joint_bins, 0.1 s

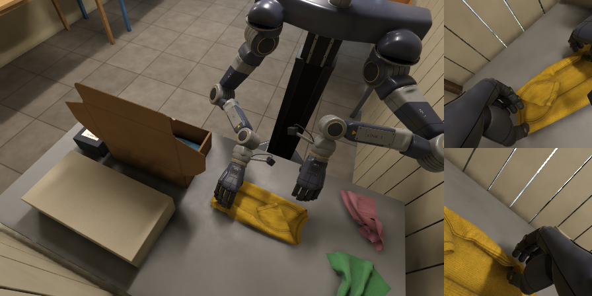R joints 53 26 -90 97 -20 -52 54, 556 -115 810, 42 0 -91, 91 0 42, 24, tips 15 27 124, 21 66 125, 4 66 125, -13 65 122, -28 66 110. L joints 37 77 -96 115 39 -83 81, 457 87 901, 0 0 -100, -100 1 0, 25, tips 15 -27 124, 21 -66 125, 4 -67 125, -12 -66 122, -27 -69 109. Torso joints 549. Base. Camera 912 -22 1642, -55 -21 -81, -40 92 4

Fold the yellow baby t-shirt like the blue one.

125 131 131 130 137 120 124 61 128 128 128 128 128 128 128 128 128 128 128 128 128 128 128 128 128 128 128 128 128 128 66 128 128 128 128 128 128 128 128 128 128 128 128 128 128 128 128 128 128 128
